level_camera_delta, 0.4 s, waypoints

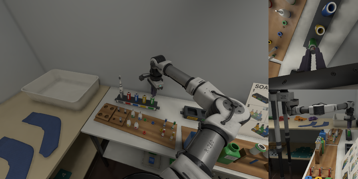R 125 497 541, 0 100 1, -35 0 94, 12. Base. Camera 1426, 0 65 76, 100 0 0

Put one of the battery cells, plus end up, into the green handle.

R500514500500500500488 B500500500
